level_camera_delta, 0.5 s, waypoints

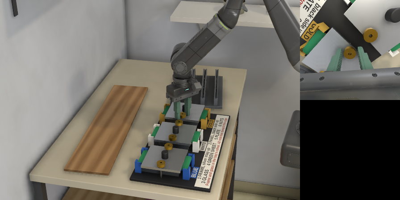R 96 881 1559, 0 100 0, -82 0 -57, 34. Base. Camera 948, -1 47 88, 100 2 0

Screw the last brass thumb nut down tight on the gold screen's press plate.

R500500500500373500500 B500500500
